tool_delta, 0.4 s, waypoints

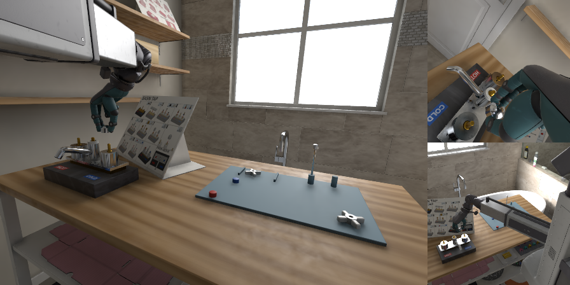R -323 102 619, 1 100 -1, -93 1 36, 21, tips 15 29 122, 24 64 123, 5 65 123, -8 28 64, -17 31 57. Base. Camera 273, 1 22 98, 100 -3 0

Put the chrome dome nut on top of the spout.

R505552509499500490485t501515495i499493498m500492497r500500499l500500501
